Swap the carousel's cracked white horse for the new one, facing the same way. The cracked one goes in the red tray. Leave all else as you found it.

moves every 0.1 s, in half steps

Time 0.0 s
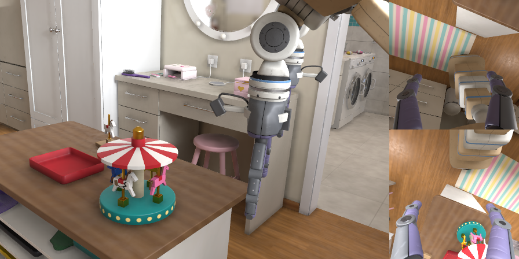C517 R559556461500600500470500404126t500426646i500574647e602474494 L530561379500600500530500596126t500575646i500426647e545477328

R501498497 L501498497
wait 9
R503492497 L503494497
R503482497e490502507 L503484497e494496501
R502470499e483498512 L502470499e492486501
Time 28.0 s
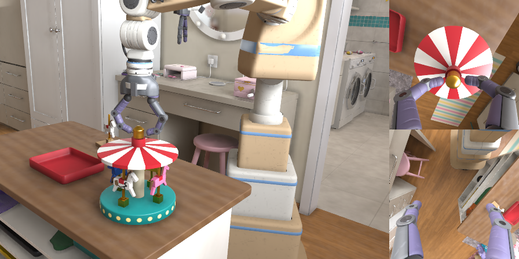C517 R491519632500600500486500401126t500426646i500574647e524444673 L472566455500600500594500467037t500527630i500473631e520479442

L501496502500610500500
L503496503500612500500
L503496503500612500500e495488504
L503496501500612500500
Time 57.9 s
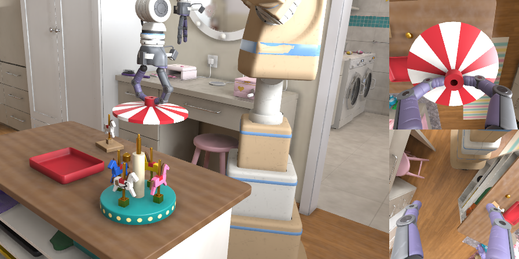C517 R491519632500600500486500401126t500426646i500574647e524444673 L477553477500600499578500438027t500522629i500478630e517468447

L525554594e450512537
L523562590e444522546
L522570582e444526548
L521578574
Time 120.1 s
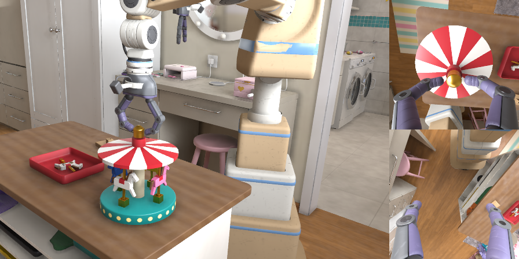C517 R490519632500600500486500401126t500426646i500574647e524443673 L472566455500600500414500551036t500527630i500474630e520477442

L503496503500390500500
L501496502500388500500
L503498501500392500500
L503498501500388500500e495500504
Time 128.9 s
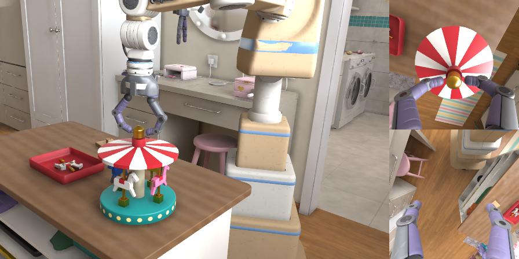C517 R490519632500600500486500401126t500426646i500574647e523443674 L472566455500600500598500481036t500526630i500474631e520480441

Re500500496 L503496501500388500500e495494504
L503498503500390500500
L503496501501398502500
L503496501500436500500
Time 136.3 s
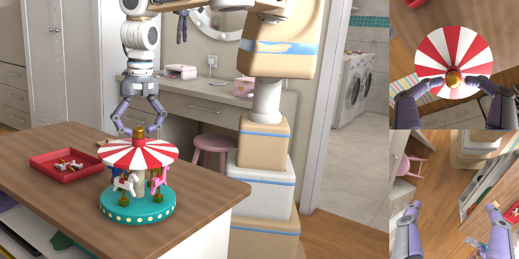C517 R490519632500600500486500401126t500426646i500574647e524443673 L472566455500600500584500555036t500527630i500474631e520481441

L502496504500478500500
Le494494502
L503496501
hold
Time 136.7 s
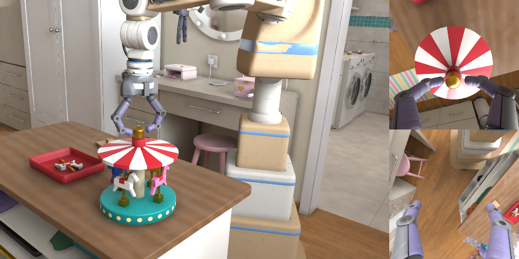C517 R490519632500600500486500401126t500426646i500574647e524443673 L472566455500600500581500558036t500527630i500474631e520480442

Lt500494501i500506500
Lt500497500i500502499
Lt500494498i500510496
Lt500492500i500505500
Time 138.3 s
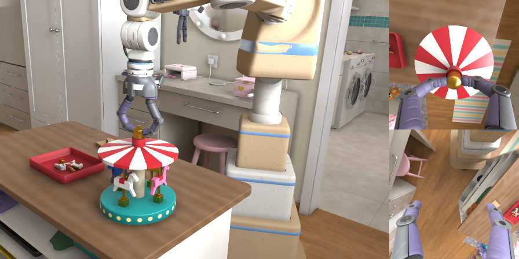C517 R490519632500600500486500401126t500426646i500574647e524443673 L472567455499600500586501449020t500518628i500482629e520479442

L503500503499612498500
L503500503499614498500
L502500506500612500500e493490505
L502500506500614500500
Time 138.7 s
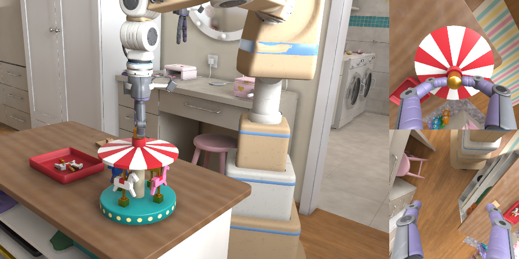C517 R490519632500600500486500401126t500426646i500574647e524443673 L472567455500600500512500401020t500519628i500482629e520478442

L503498503498614501500
L502500504498614501500
L502500506500614500500
L502498506500612500500
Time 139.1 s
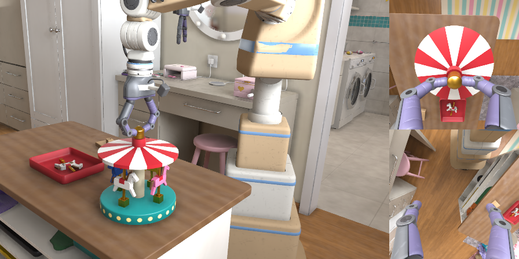C517 R490519632500600500486500401126t500426646i500574647e524443673 L472567455500600500434500424020t500519628i500483629e520477442

L502500506500614500500e493488505
L502500506498612501500
L502498506498614501500
L502500506500614500500
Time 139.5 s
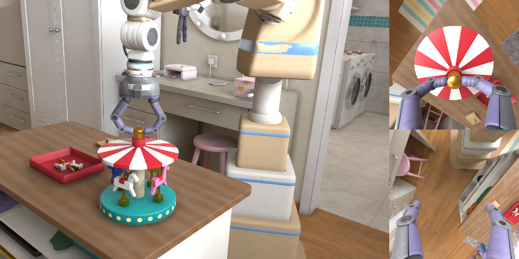C517 R490519632500600500486500401126t500426646i500574647e524443673 L472567455499600500401499487020t500519628i500483629e520476442

L502500506499612498500
L503500507498612501500
L505500507498614501500
L505498507500616500500
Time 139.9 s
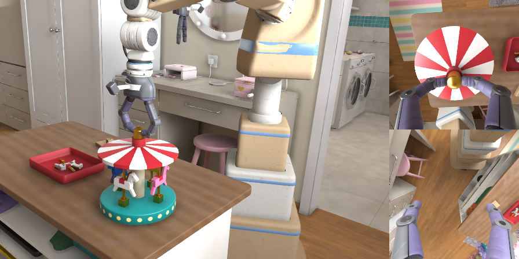C517 R490519632500600500486500401126t500426646i500574647e524443673 L471567455499600500430500572020t500519628i500482629e520475442

L505500507499614498500
L505500507500612500500e496504502
L505500507500604500500e496504502
L506500504500566500500e496504502
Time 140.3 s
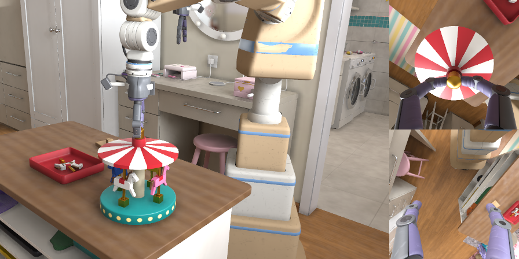C517 R490519632500600500485500401126t500426646i500574647e524443674 L471567455499600500499500600020t500518628i500482629e519475442

L506500504500524500500
hold
hold
Lt500490495i500518491
L506500504500498500500t500496499i500507498
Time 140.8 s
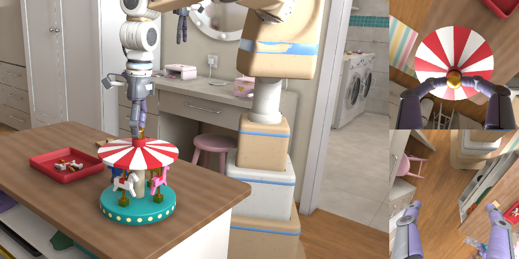C517 R490519632500600500486500401126t500426646i500574647e524443673 L471567455499600500504500600020t500519628i500482629e520476442

L506500504500496500500t500501500i500500501
L506500504500488500500t500503500i500498500
L505498502500450500500t500506501i500497500
L505494502500410500500t500508502i500495500
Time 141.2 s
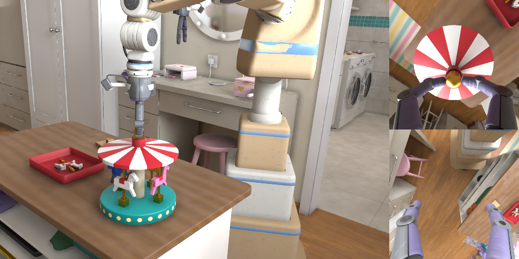C517 R490519632500600500486500401126t500426646i500574647e524443673 L472567455499600500478500597028t500523629i500478630e520476442

L503494501500394500500t500505501i500494500
L503496501500390500500i500496501
L501496502500390500500
L503496503500390500500e493500505
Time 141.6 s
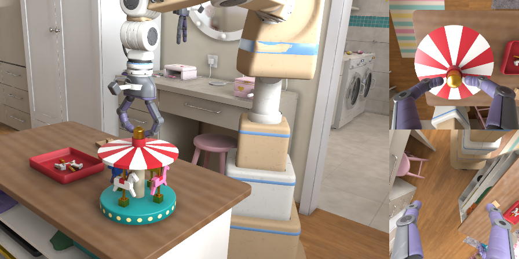C517 R490519632500600500486500401126t500426646i500574647e524443673 L472567455500600500414500551037t500527630i500473631e520478442

L503496503500390500500
L503496501500386500500
L503496501500386500500
L501496502500390500500
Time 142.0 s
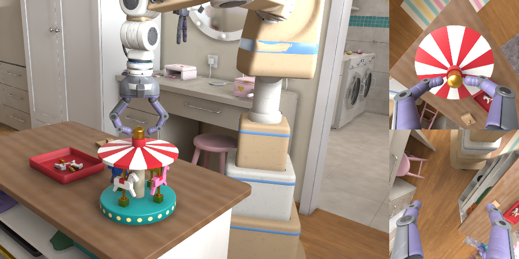C517 R490519632500600500486500401126t500426646i500574647e524443673 L472566455500600500402500479037t500527629i500473631e520478442

L503496501500392500500
L503498503500388500500e496500502
L503496503500388500500
L501496502500390500500
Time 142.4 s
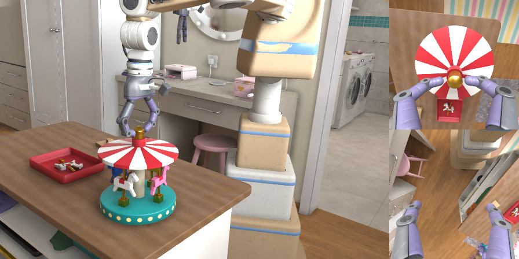C517 R490519632500600500486500401126t500426646i500574647e524443673 L472566455500600500457500410037t500527629i500473631e520479442

L503496501500388500500
L503496501501388502500
L503496501501388502500
L503498501500388500500e495500504
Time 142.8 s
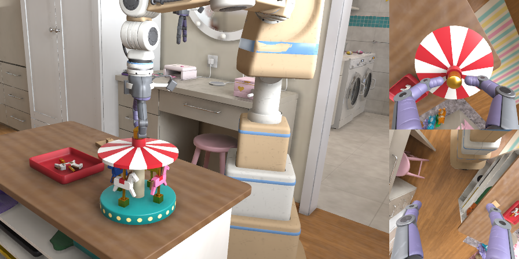C517 R490519632500600500486500401126t500426646i500574647e524443673 L472567455499600500538500407037t500527629i500473631e521481441

Re498502496 L503496503500388500500e492490506
L502496504500388500500
L503496501500388500500
L503496501501398502500
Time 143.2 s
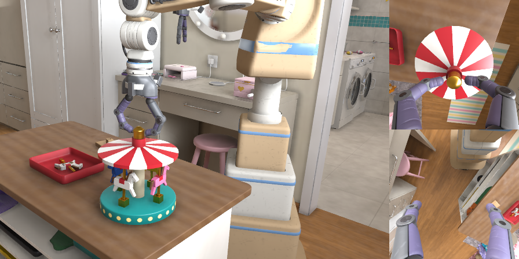C517 R490519632500600500485500401126t500426646i500574647e524443673 L472566455500600500594500465037t500527629i500473631e520480442

L503496501501434502500
hold
L503498503500496500500
hold
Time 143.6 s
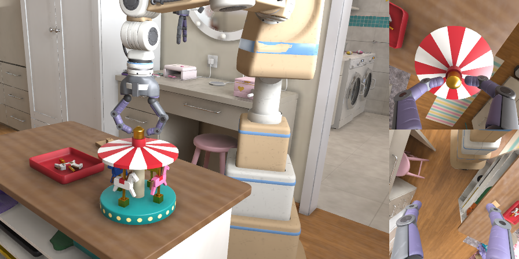C517 R490519632500600500486500401126t500426646i500574647e524443673 L472567455499600500599501484037t500527629i500473631e520481441

L503496501
Lt500492501i500506500
Lt500488501i500512500
Lt500492500i500509500
Lt500498498i500505497
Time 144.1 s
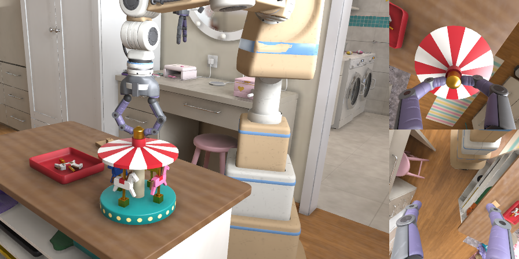C517 R490519632500600500486500401126t500426646i500574647e524443673 L472566455499600500599501483023t500519631i500480632e521480441

Lt500493495i500513492
Lt500487491i500521486
L503496503500508500500
L503496501500544500500t500485492i500523487
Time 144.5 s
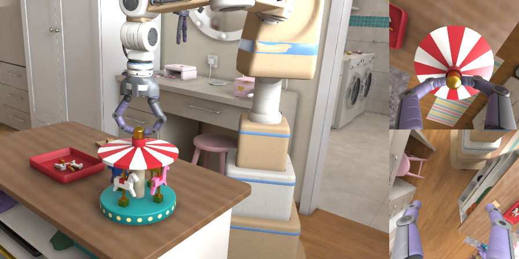C517 R490519632500600500486500401126t500426646i500574647e524443673 L472567455500600500598500481020t500518629i500481629e520481441

L503496501500582500500e494490507
L503496501498600501500
L501494502498604501500
L502496504500606500500
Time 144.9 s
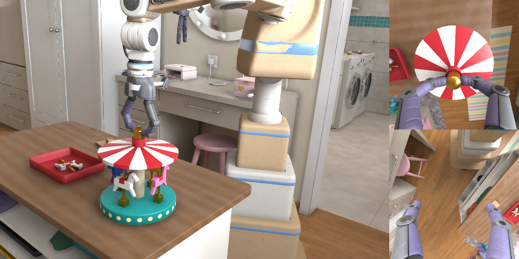C517 R490519632500600500486500401126t500426646i500574647e524443673 L472567455499600500565500424020t500518629i500481629e520479441

L502496504500604500500
L502496504500604500500
L502496504500604500500e493492505
L502496504498606501500
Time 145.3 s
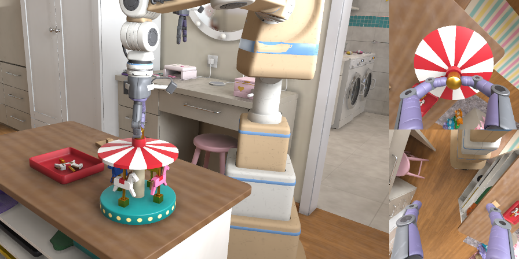C517 R490519632500600500486500401126t500426646i500574647e524443673 L472567455500600500493500400020t500518629i500481629e520479442

L502496506498604501500
L502496506500604500500
L502496506500606500500
L502496506498604501500e493492505
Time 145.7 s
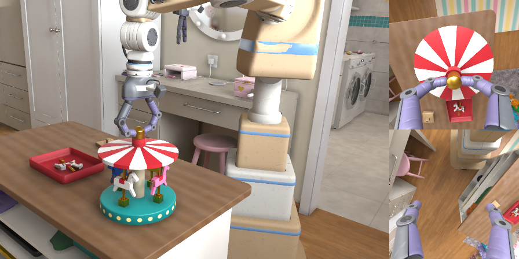C517 R490519632500600500486500401126t500426646i500574647e524443673 L472567455499600500425500433020t500518629i500482629e520478442

L504496505498606501500
L504496505499604498500
L504496505499604498500
L505496507500606500500
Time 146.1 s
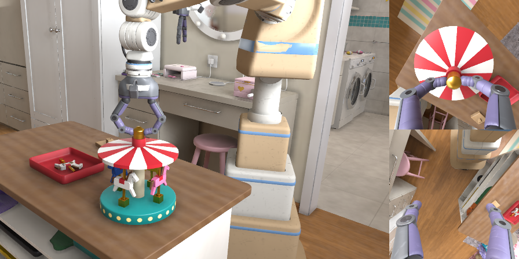C517 R490519632500600500486500401126t500426646i500574647e524443674 L471567455500600500400500505020t500518629i500481629e519477442

L505496507500606500500e495488504
L506496504500606500500
L506496504498604501500
L506496504498606501500
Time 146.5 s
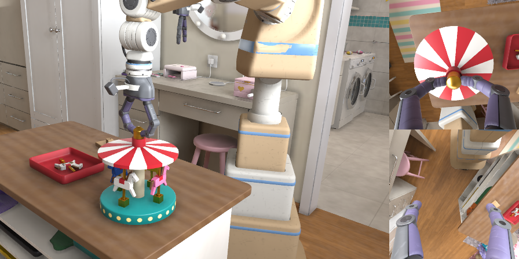C517 R490519632500600500485500401126t500426646i500574647e524443674 L471567455499600500432500573020t500518629i500481630e519475442

L506496504500604500500
L506496504500590500500
L505496502500570500500
L505496502500548500500
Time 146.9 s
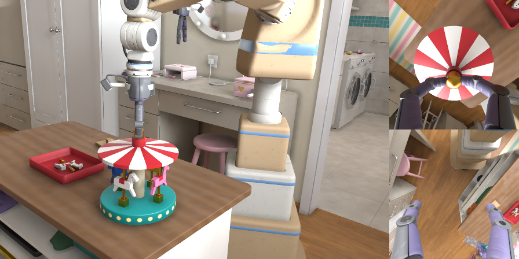C517 R490519632500600500486500401126t500426646i500574647e524443673 L471567455499600500491500600020t500518629i500481630e520475442

L505496502499528498500
L505496502500514500500
L505496502500506500500
hold
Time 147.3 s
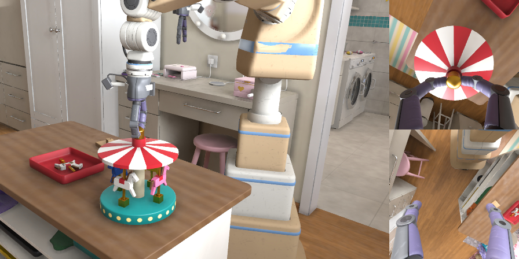C517 R490519632500600500486500401126t500426646i500574647e524443673 L471567455499600500504500600020t500518629i500481630e519475442

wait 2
L505494502t500492496i500512495
Lt500501500i500501500
Lt500502500i500498500
L505492502t500504500i500497500
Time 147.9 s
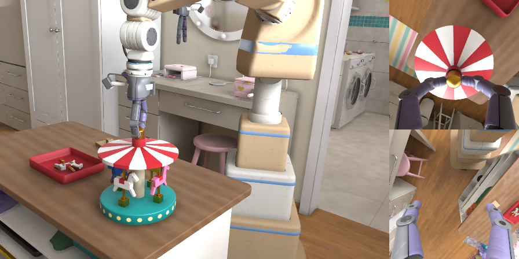C517 R490519632500600500486500401126t500426646i500574647e524443673 L472567455500600500505500600025t500520630i500479631e519475443

L503478503t500510500i500491500
L503462503t500517505i500478510
L503450507t500517510i500481510
L507444517t500511509i500488508
